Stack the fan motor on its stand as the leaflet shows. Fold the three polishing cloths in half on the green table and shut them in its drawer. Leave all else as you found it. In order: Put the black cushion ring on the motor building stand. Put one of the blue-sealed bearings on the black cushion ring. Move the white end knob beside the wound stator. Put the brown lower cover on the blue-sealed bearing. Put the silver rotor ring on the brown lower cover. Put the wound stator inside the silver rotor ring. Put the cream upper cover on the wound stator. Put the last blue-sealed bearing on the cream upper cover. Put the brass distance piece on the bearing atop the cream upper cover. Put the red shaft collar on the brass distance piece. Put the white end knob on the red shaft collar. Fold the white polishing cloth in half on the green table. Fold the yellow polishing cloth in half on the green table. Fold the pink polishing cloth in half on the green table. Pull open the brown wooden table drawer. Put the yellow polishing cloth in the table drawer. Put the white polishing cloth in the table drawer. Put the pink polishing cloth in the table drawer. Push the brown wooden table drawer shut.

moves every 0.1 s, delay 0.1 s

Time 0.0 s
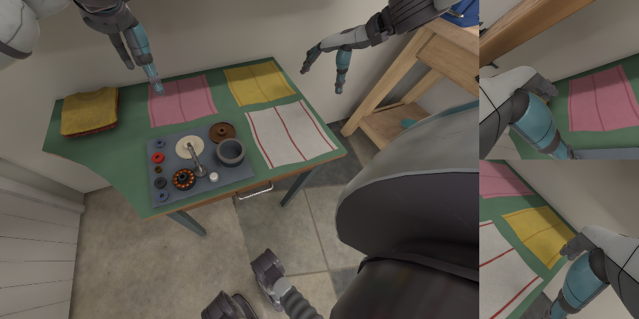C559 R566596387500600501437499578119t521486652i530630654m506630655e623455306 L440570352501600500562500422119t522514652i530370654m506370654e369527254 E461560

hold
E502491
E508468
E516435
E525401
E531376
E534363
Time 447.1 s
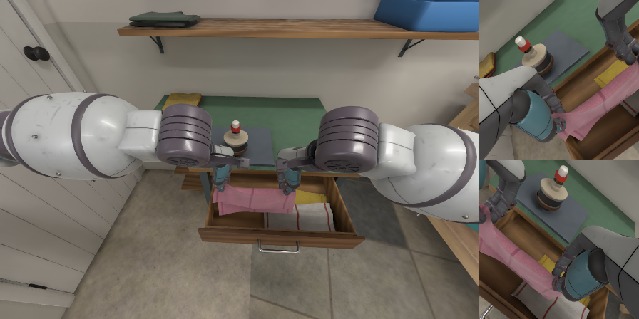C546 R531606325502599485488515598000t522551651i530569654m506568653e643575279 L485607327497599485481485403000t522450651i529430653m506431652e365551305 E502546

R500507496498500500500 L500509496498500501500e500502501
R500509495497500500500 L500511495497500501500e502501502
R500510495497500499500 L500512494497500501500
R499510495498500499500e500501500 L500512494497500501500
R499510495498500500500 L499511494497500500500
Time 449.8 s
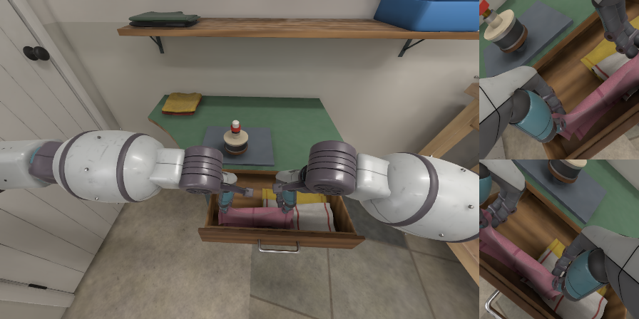C546 R533625321502597476489524596000t522551651i530569654m506568653e644582273 L487632323495597476481476405000t522450651i529430653m506431652e368563305 E502546

R503505503 L503508499499500500500
R502508506 L502509502497500501500
R501509508 L501509505496500501500
R501510509 L501508506496500500500
R500510509e499501501 L500507506496500500500
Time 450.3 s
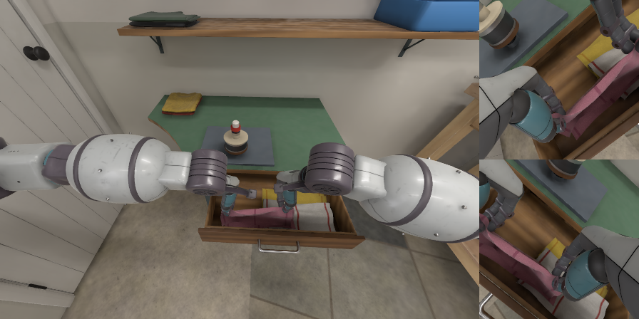C546 R534628323503597476488524596000t522551651i530569654m506568653e644583271 L488636323494596472481472406000t522450651i529430653m506431652e370565306 E502546

R500510510e498500502 L500507507496500501500
R501510511 L501507508495500501500
R501510511 L502507508495500501500
R501510511 L501507508495500501500
R501510511 L501507508495500501500
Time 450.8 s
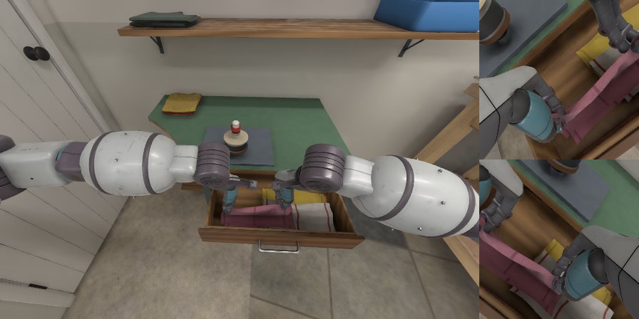C546 R534634329503597476488524596000t522551651i530569654m506568653e643584272 L489640327493593464482463409000t522450651i529430653m506431652e372567307 E502546

R501508510500500500500 L501506508495500501500e505498505
R501506508499500500500 L501505507495500501500
R501505508 L501503506496500501500
R501505509499500500500 L501504506496500501500
R500505508499500499500 L500504506495500501500
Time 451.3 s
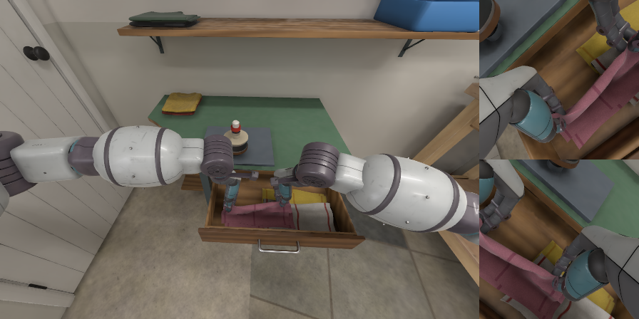C546 R535638334503597475488526596000t522551651i530569654m506568653e642585273 L489642330491589456482455413000t522450651i529430653m506431652e375566310 E502546

R500505508499500499500 L500504506495499501500
R500503505499500500500 L500502504
hold
hold
hold
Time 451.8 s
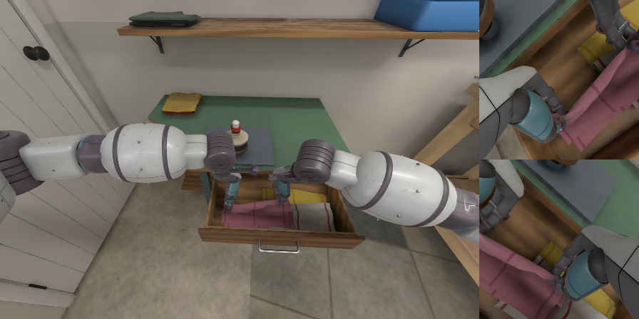C546 R535639336503596473489527596000t522551651i530569654m506568653e640586275 L489644332490587451484450415000t522450651i529430653m506431652e377567311 E502546

hold
hold
R500500502502500500500 L500501503501501500500
R500500504504500500500 L500501505503501499500
R500500505505500501500 L500501506504500499500
R500500505505500501500 L500500505504499499500
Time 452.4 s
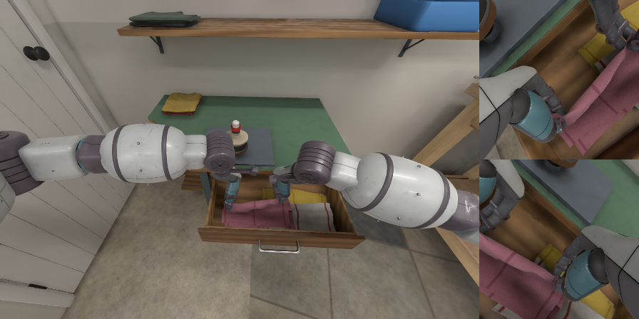C546 R535639338503597476489524596000t522551651i530569654m506568653e641586274 L489644333491588453483453414000t522450651i529430653m506431652e377567311 E502546

R501501505505500500500 L500500506503500499500
R501501505504500500500 L500501506503500499500
R500501505504500501500 L500501506504500500500
R500500504505500501500 L500501505503500500500
R500500502 L500500503502500500500
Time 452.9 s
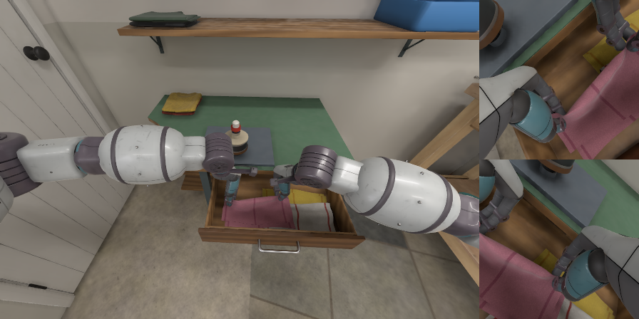C546 R535640341502599485488516598000t522551651i530569654m506568653e642587272 L489644336492591459483458411000t522450651i529430653m506431652e376567310 E502546

hold
hold
hold
R500500500499500500500 L500500499497500500500
R500501499 L500500497494500501500e504496504
R500501499498500500500 L501500496493500501500
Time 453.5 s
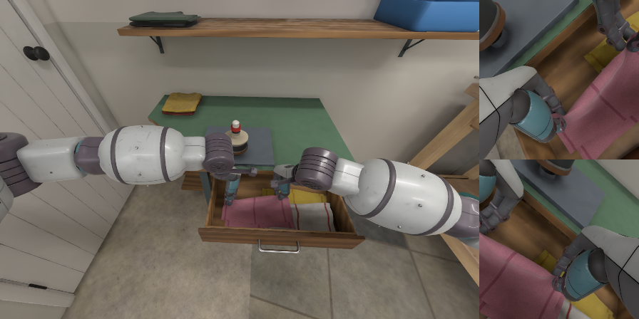C546 R535640341502599486488514598000t522551651i530569654m506568653e642587272 L489644337492591459483458411000t522450651i529430653m506431652e376567310 E502546

R500501499498500500500e499496504 L501500496492500502500
R500500500498500500500 L501501496492500502500
R499500500498500500500 L501500497493500501500
R499500500498500500500 L500500496493500501500t502483493
R500500500498500499500 L500500496492500502500
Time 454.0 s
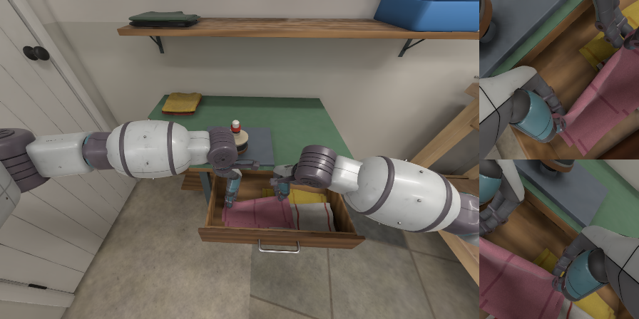C546 R535640341502598483488518598000t522551651i530569654m506568653e642586273 L489644334489584447484446417000t522450651i529430653m506431652e379567312 E502546

R500500499498500499500 L501501496492500502500
R499501499498500500500 L501500496493500501500
hold
R500500500 L500500499499500500500
hold
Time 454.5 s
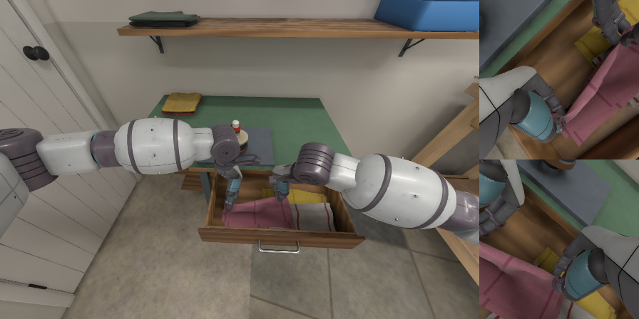C546 R535640340502598479488521597000t522551651i530569654m506568653e641586274 L489644332488577437485436425000t522450651i529430653m506431652e381567314 E502546

L500500500
hold
R500500500502500500500 L500499503505500499500
R500500500504500500500 L500498505510500498500t502484494i500512496m501503499
R500499500504500500500t501512496i500489496m500497499 L500498504510500498500t502486495i500510497m500502500
R500498500503500500500t500501500i500497499m500502501 L500499502507500499500t502487496
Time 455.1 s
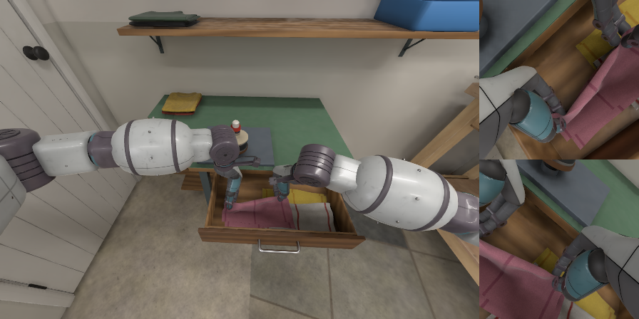C546 R535640340502598482488518598000t522551651i530569654m506568653e641587273 L490644333489581443484442420000t522450651i529430653m506431652e380567313 E502546

R500499500503500501500t499492501i500504500m500505501 L500500502505500499500t501492497i500506498m500500501e497496499
R500499501503500501500t500493502i500503501 L500499502504500499500t500501500i501501500m500498501
R500499500503500500500t500490502i500507501m500506501 L500498502504500499500t500510501i501494500m500493501
R500499500502500500500t500496501i500503501m500502501 L500499502504500499500t500507502i501496501m500496501
R501499500502500500500t500495500i500505500m500504500 L500499502504500499500t500509502i500494501m500495501
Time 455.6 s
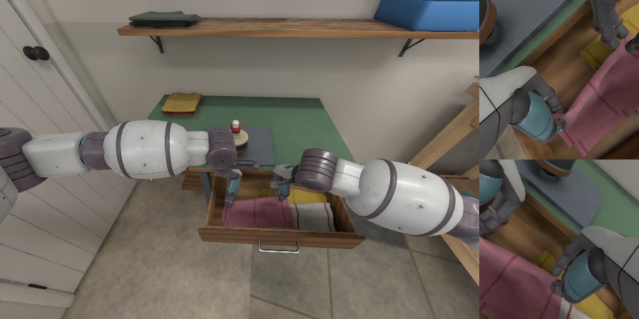C546 R535639341501599488488512599010t521543653i530573655m506574654e642587272 L490643335490587451483450415003t521453652i530430654m506428654e378566312 E502546

R501499501503500501500t500499500i500500499m499500500 L500499502504500499500t500504500m500498500
R500499500503500501500t500497500i500503500m500503500 L500499502504500499500t500505500i500495500m500495500
R500499500503500500500t500499500i500501500m500501500 L500499502505500499500t500500499i500499500m500499500
R500499500503500500500t500496500i500504500m500504500 L500499502505500500500t500503500i500497500m500497500
R500498500503500500500t500499500i500501500m500501500 L500499502505500500500t500502500i500499500
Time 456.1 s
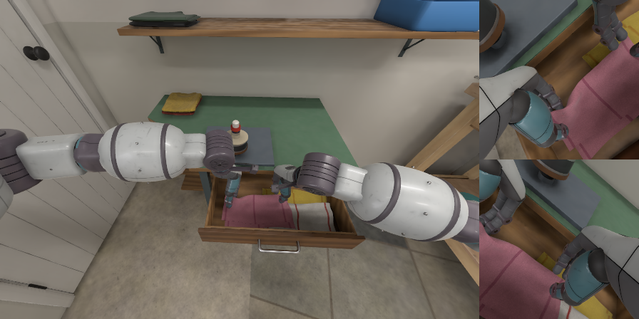C546 R535639341501600493488507599019t521539653i530578655m506577655e643587270 L490643336492591458482458411019t521462653i530422655m506422654e376566311 E502546

R500494500503500501500t500496500i500504500m500504500 L500494503507500499500t500505500i500495500m500495500
R500490500503500501500t500499500i500501500m500501500 L499489505509500498500t500502500i500498500m500499500
R500488500503500500500t500496500i500504500m500504500 L499486506511500497500t500504500i500496500m500496500
R501487499503500500500t500494500i500505500m500506500 L500486505512500497500t500506500i500494500m500494500
R501485498504500500500m500505500 L500483503510500498500t500507500i500494500m500493500e494492497
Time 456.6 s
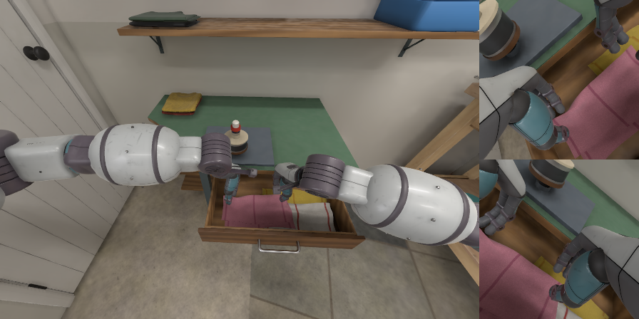C546 R535635341500600498488502599026t521535653i530581655m506581655e644586269 L490639339494596472482471406027t521465653i530418655m506418654e374565309 E502546

R501482497504500500500 L500479501509500499500i500496500e493490498
R500479496503500501500 L500476501508500499500e494490498
R500480496503500501500 L499477500507500498500e494492497
R500482496503500500500 L499480499506500499500e495492498
R501486495 L499484497505500499500
